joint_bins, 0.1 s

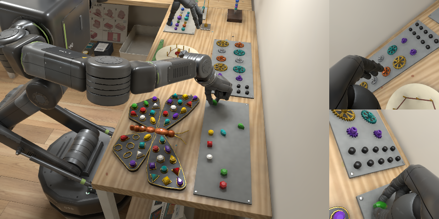R joints 106 23 -112 82 -98 37 -152, 608 -22 807, 0 0 -100, 77 64 0, 2, tips 15 35 125, 16 59 126, 7 44 67, -10 41 60, -21 41 54. L joints 85 60 -53 130 66 -98 60, 449 231 961, 0 0 -100, -100 0 0, 96, tips 15 12 123, 21 -106 124, 4 -106 125, -13 -107 122, -28 -104 102. Torso joints 192. Base. Camera 583 -776 1467, -15 71 -69, 98 20 0

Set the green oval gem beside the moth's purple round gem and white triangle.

134 133 123 142 111 134 159 0 128 128 128 128 128 128 128 128 128 128 128 128 128 128 128 128 128 128 128 128 128 128 255 128 128 128 128 128 128 128 128 128 128 128 128 128 128 128 128 128 128 128
